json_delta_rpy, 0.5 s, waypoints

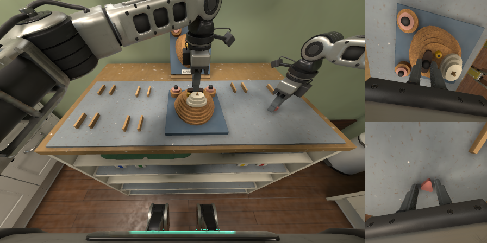R 470 -361 25, 0 0 -100, 59 -81 0, 37. L 483 -44 110, 1 0 -100, -100 -1 -1, 19. Base. Head 0 50. Camera 117 0 352, 64 0 -77, 0 -100 0

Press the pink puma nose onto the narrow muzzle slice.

{"right": {"position": {"x": 0.1, "y": 0.0, "z": 3.9}, "grip": 0.00}, "left": {"position": {"x": -0.1, "y": -0.1, "z": 4.3}, "grip": 0.23}}
